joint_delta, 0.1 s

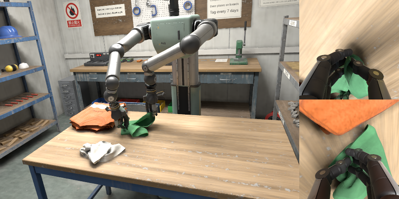R joints 77 7 -121 42 -72 26 -48, 560 -155 836, -30 2 -95, -95 6 30, 0, tips 0 -4 142, 23 1 143, 0 13 147, -23 2 144. L joints 83 5 -114 96 -65 -9 49, 416 -20 876, 0 0 -100, 66 75 -1, 0, tips 0 5 142, 23 -1 144, 0 -13 147, -23 -4 144. Torso joints 846. Base. Camera 1580 654 1449, -81 -48 -33, -48 87 -8

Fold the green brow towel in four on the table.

R529563534633519428501500t500510495i500500500m500487496r500498500 L513511501516502505468499t500490495i500500500m500512496r500501500 B500500500
